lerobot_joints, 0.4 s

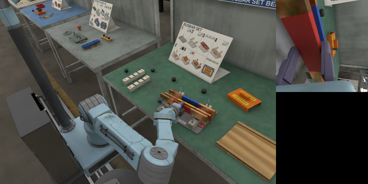R joints 94 83 65 142 -8 -41 27, 470 -157 87, 94 23 -26, 27 2 96, 40. Torso joints 565. Camera -119 -666 824, 42 65 -63, 78 -62 -12
{"j1.pos": 93.8, "j2.pos": 82.7, "j3.pos": 65.2, "j4.pos": 142.5, "j5.pos": -8.0, "j6.pos": -40.6, "j7.pos": 27.1, "grip.pos": 56, "t1.pos": 564.6}

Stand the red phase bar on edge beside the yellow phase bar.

{"j1.pos": 94.0, "j2.pos": 85.0, "j3.pos": 63.7, "j4.pos": 142.3, "j5.pos": -9.3, "j6.pos": -42.2, "j7.pos": 26.4, "grip.pos": 43, "t1.pos": 565.0}
